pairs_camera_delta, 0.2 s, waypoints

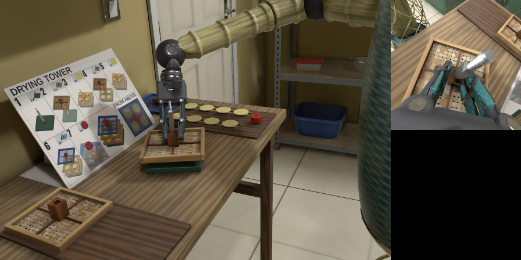R -62 9 1109, 4 99 -16, -100 5 5, 30. Camera 560, -7 -90 -43

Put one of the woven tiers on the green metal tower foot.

position x=+2 y=+11 z=+5 rotation rx=+0.4 ry=+0.1 rz=-0.3 grip=+20
